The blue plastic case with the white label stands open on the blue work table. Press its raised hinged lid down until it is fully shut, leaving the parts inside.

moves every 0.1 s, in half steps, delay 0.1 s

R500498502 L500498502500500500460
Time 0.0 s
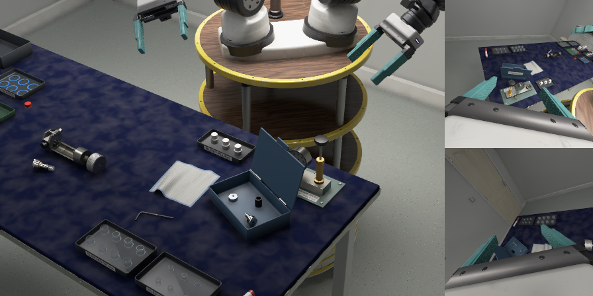C537 R455727670510540409406534505110e499638770 L579735644426561473466500594110e612649736

L486506496502496498460
L462518488504492492460
L440528479506488488500
L428534473508486484460
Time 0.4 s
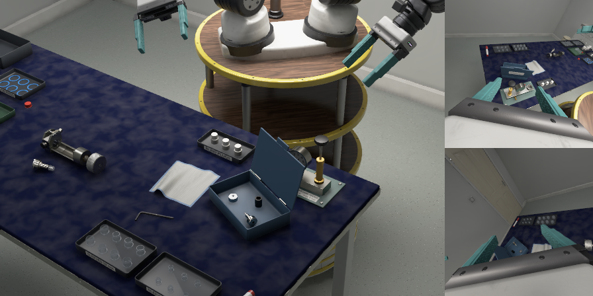C537 R455727670510540409406533505110e499638770 L572739641430566471461498592069e608648735

L424538473508484484460
L426542473508484484460
L428546473508484484460
L430548473508482484473
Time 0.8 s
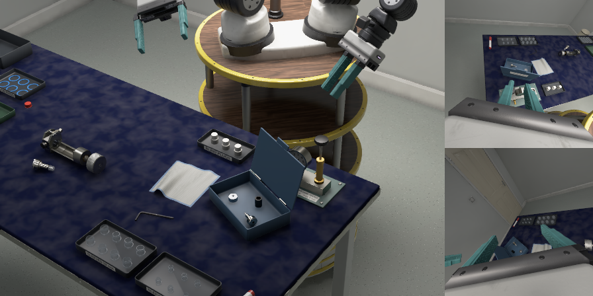C537 R456727670510540409406534505110e499638770 L557748636441574469451497587017e603648731

L434554475508482484500
L438558477508484484500
L446558481506486484500
L460554488504486486500
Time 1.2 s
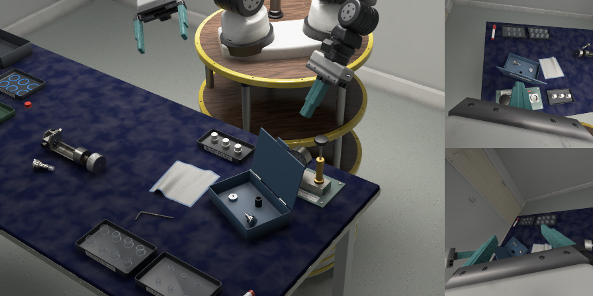C537 R455727670510540409406534505110e499638770 L541762629456584468439499580000e587652720

L476542492504490490500
L488526496502494494500
L496514500
hold
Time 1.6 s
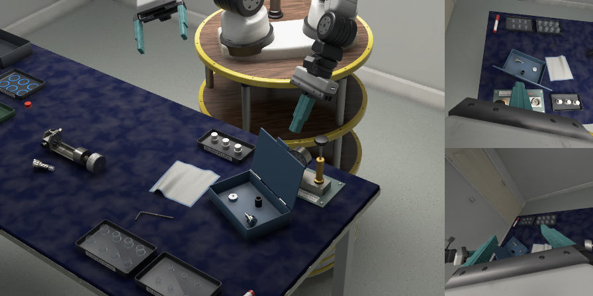C537 R455727670510540409406534505110e499638770 L537769628462587467435500576000e581654717

hold
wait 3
L502496504
hold
hold
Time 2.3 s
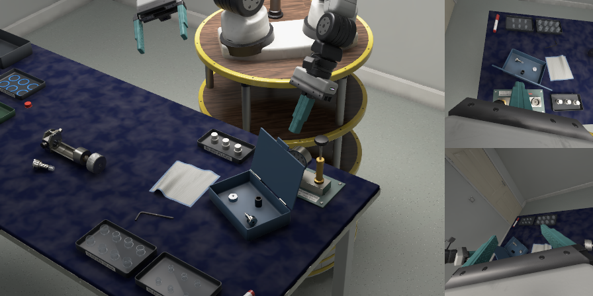C537 R455727670510540409406534505110e499638770 L537769628462587467435500576000e581654717

L500504502
L498526500
L494548500
L486554496
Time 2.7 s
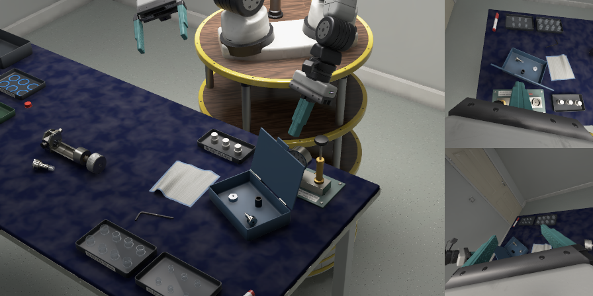C537 R455727670510540409406534505110e499638770 L537773628462587467435500576000e581656715

L478548490500498500500
L468520484
L458494478
L446486469498500502500
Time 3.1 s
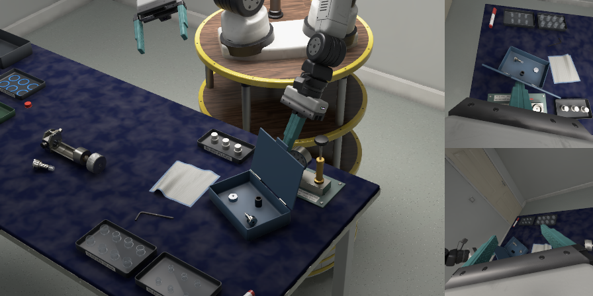C537 R455727670510540409406534505110e499638770 L531781624462587467435500576000e578661708

L432490463
L430498461498500502500
L430508463
L434520463496500504500
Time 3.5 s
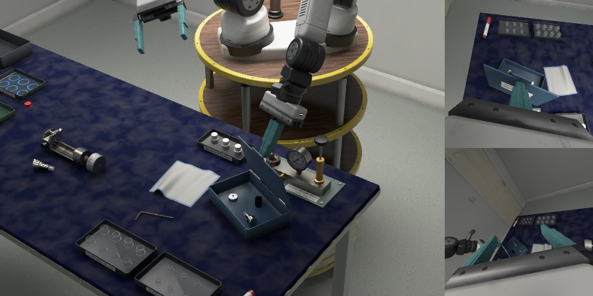C537 R455727670510540409406534505110e499638770 L516780616461586467435500576000e567666705

L436532465
L444542469
L448552473498500502500
L458560476496500504500
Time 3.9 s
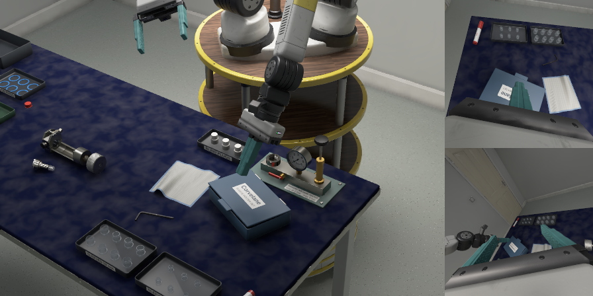C537 R455727670510540409406534505110e499638770 L502788608460585466435500576000e557676698

L466562482
L478556488
L486546492
L496536498
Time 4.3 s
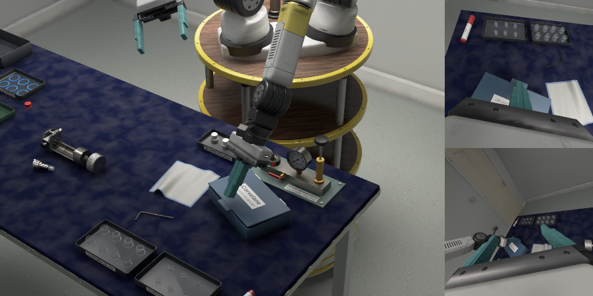C537 R455727670510540409406534505110e499638770 L495802604459584465435500576000e552689692

L500528502
L504526502
L504534502
L504530502
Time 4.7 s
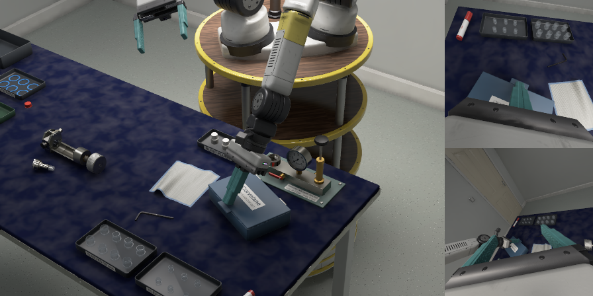C537 R455727671510540409406534505110e499638770 L494806604458583464435500576000e552693689

hold
hold
hold
L504496504502500498540
L506462506500500498540
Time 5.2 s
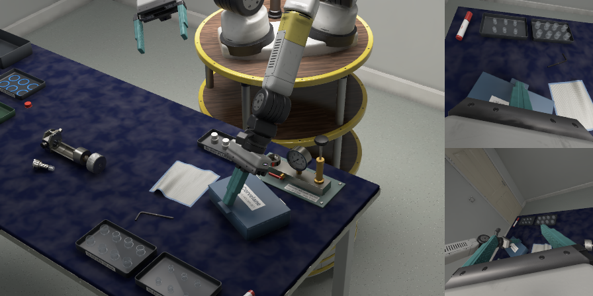C537 R455727670510540409406534505110e499638770 L494806604458583464435500576000e552693689

L514420514498500500540
L528398526500498500540
R502498506 L542402534500498500540
L544414541500500500540
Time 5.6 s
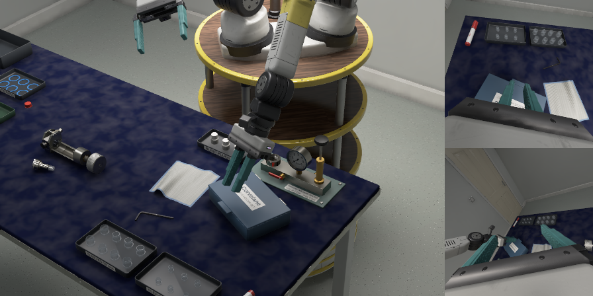C537 R455727670510540409406534505110e499638770 L498792606458583464435500576035e554682695

L542430536502502500540
L534450528502502498536
L520474516
L506492508500500500500
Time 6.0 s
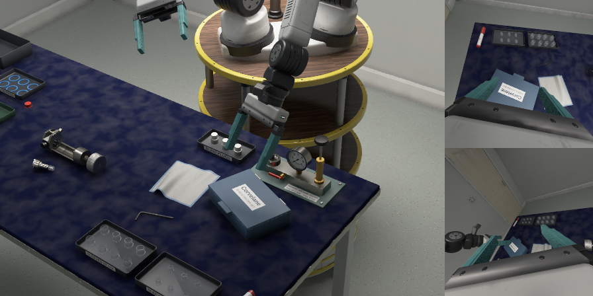C537 R455727670510540409406534505110e499638770 L506777613458584464435500576110e561668704

hold
L502498502
hold
hold
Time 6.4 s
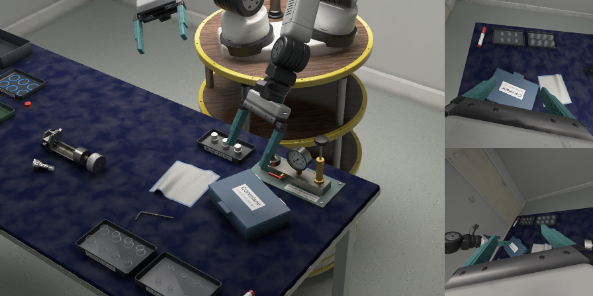C537 R455728670510540409406534505110e499638770 L507776614459584464435500576110e561667705

hold
hold
hold
hold
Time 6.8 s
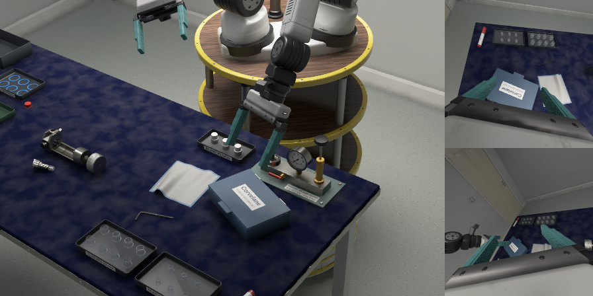C537 R455727670510540409406534505110e499638770 L507776614459584464435500576110e561667705

hold
hold
hold
hold
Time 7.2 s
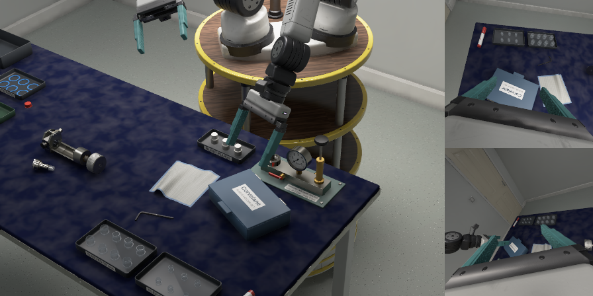C537 R455727670510540409406534505110e499638770 L507776614459584464435500576110e561667705

done
